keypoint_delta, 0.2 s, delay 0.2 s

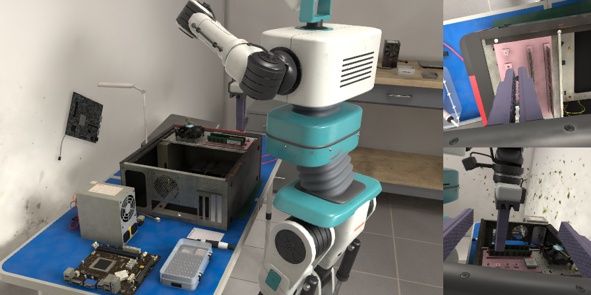R 121 385 1605, -49 0 -87, -87 0 49, 128. L 74 509 1462, -1 100 0, -33 0 -94, 6. Base. Camera 739, 0 38 93, 100 -1 0

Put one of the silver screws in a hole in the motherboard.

R500500500499500499499500499 L423495416504500503500500495 B500500500
